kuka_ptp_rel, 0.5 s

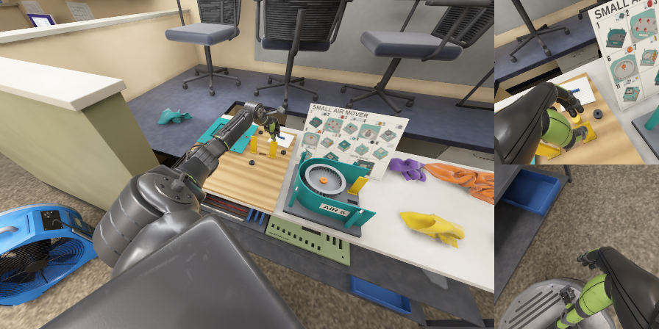R joints -31 14 0 63 85 -17 0, 141 -259 501, 16 70 -69, 54 -65 -53, 96, tips 15 -12 123, 21 106 124, 4 106 125, -13 107 122, -28 104 102. L joints 37 44 -8 66 46 -62 22, 606 488 917, 17 -30 -94, -88 -47 -1, 22, tips 15 -28 124, 24 -65 125, 6 -65 125, -10 -40 66, -21 -39 60. Torso joints 455. Base. Head 50 47. Camera 72 63 1424, 44 53 -73, 77 -64 0

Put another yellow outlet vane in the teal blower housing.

L: PTP_REL {A1 -2.54, A2 -1.75, A3 0.32, A4 -2.11, A5 -1.35, A6 4.60, A7 0.48}
L: GRIP(13.3)
L: SET_thumb({thumb_x -0.1, thumb_y -5.2, thumb_z 0.0})
L: SET_index({index_x 0.0, index_y 5.0, index_z 0.0})
L: SET_middle({middle_x -0.3, middle_y 5.2, middle_z 0.0})
